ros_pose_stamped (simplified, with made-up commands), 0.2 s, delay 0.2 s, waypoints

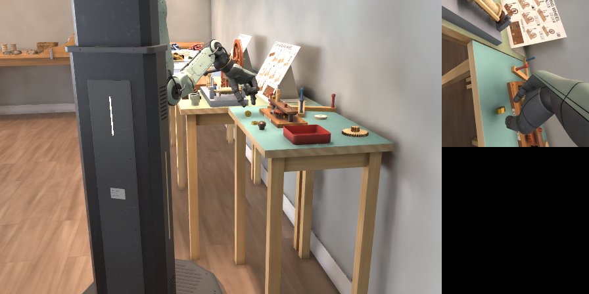R 536 -235 862, -23 -39 -89, 87 -50 0, 22, tips 19 27 148, 20 85 150, 8 53 89, -14 48 80. Base. Camera -1243 -601 1216, 92 25 -29, 26 -97 -1
pose: {position: {x: 0.5362, y: -0.2352, z: 0.8616}, orientation: {x: 0.843, y: 0.486, z: -0.199, w: 0.114}}
gripper: {position: 0.0222}
thumb: {thumb_x: 0.0193, thumb_y: 0.0274, thumb_z: 0.1482}
index: {index_x: 0.0197, index_y: 0.0847, index_z: 0.1496}
middle: {middle_x: 0.0084, middle_y: 0.0526, middle_z: 0.0888}
ring: {ring_x: -0.0135, ring_y: 0.0484, ring_z: 0.0798}
base: {forward: 0.0000, left: 0.0000, turn_left: 0.000}

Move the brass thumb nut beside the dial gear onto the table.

pose: {position: {x: 0.5373, y: -0.2342, z: 0.8593}, orientation: {x: 0.879, y: 0.368, z: -0.281, w: 0.118}}
gripper: {position: 0.0220}
thumb: {thumb_x: 0.0193, thumb_y: 0.0267, thumb_z: 0.1483}
index: {index_x: 0.0197, index_y: 0.0836, index_z: 0.1493}
middle: {middle_x: 0.0083, middle_y: 0.0527, middle_z: 0.0891}
ring: {ring_x: -0.0134, ring_y: 0.0483, ring_z: 0.0791}
base: {forward: 0.0002, left: 0.0000, turn_left: 0.001}
